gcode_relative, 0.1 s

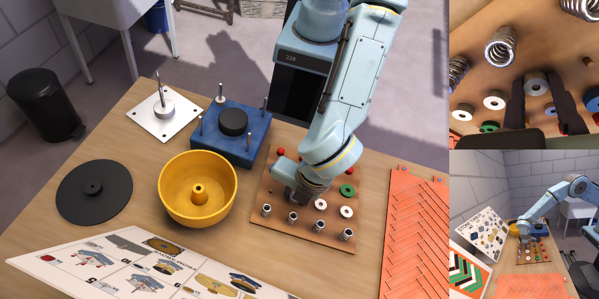R 682 101 22, 0 0 -100, -20 -98 0, 27. Base. Camera 1013 39 605, -54 -20 -82, -38 93 3

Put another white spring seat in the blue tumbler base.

G91 G1 X0.0 Y0.0 Z0.0 A0.0 B0.0 C0.0 S0.4
